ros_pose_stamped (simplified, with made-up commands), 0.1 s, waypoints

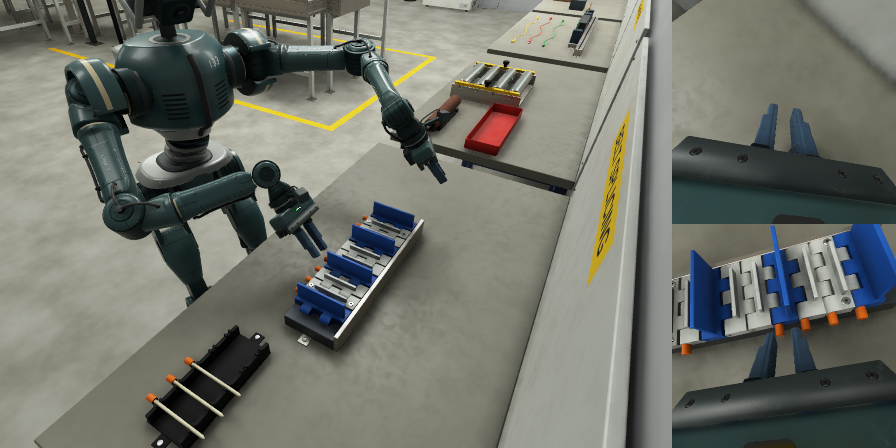R 570 12 66, 64 17 -75, 26 -97 1, 20. L 643 374 148, 44 42 -79, 70 -71 1, 18. Base. Camera 1109 -450 707, -56 54 -62, 69 73 1
right_pose: {position: {x: 0.5703, y: 0.0124, z: 0.0657}, orientation: {x: -0.928, y: -0.123, z: -0.349, w: 0.043}}
right_gripper: {position: 0.0203}
left_pose: {position: {x: 0.6429, y: 0.3738, z: 0.1483}, orientation: {x: -0.875, y: -0.360, z: -0.302, w: 0.118}}
left_gripper: {position: 0.0181}
base: {forward: 0.0000, left: 0.0000, turn_left: 0.000}

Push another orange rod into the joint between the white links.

right_pose: {position: {x: 0.5727, y: -0.0724, z: 0.0757}, orientation: {x: -0.928, y: -0.126, z: -0.346, w: 0.050}}
right_gripper: {position: 0.0273}
left_pose: {position: {x: 0.6427, y: 0.3740, z: 0.1486}, orientation: {x: -0.877, y: -0.354, z: -0.304, w: 0.118}}
base: {forward: -0.0004, left: -0.0001, turn_left: 0.000}
